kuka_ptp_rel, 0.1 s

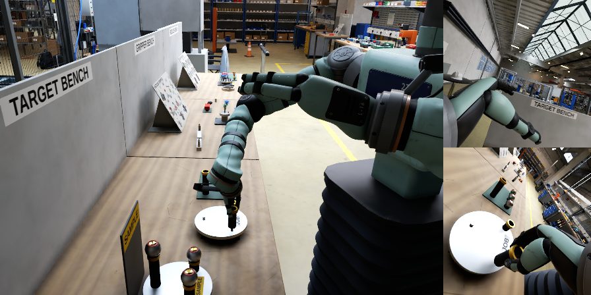R joints 58 32 -78 80 129 -141 -117, 382 -195 100, -3 -1 -100, -61 -79 2, 19, tips 13 22 104, 20 53 105, 6 53 106. L joints 28 65 1 110 114 -39 53, 483 241 568, 19 -96 -23, -92 -10 -37, 81, tips 13 10 103, 18 -89 104, 3 -89 105. Torso joints 458. Base. Camera 678 619 672, -28 -88 -39, -96 29 2

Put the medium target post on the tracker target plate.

R: PTP_REL {A1 -0.44, A2 -0.34, A3 0.22, A4 -0.56, A5 -0.73, A6 0.15, A7 -0.44}
R: GRIP(3.9)
